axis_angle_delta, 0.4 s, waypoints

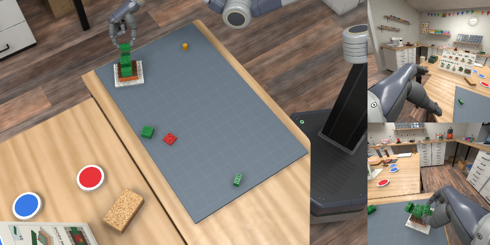R 484 -664 116, 42 46 -78, 74 -68 0, 15, tips 15 26 124, 15 68 125, 6 45 63, -10 43 56, -22 42 51. L 427 104 286, 51 -57 -64, -85 -42 -30, 96, tips 15 12 123, 21 -106 124, 4 -106 125, -13 -107 122, -28 -104 102. Base. Camera 1055 90 1125, -39 -35 -85, -63 78 -4

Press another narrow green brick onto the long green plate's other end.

right position: 0.1 -0.9 -1.9; rotation: -0.74 0.10 -0.66 0.4; gripper: 0.0; thumb: 0.1 1.3 -0.3; index: 0.2 -1.3 -0.3; middle: 0.0 -0.1 0.0; ring: 0.0 0.0 0.0; little: 0.1 -0.1 0.1
left position: 0.0 0.0 0.0; rotation: -0.97 0.23 0.06 0.1
base: 0.0 0.0 0.0
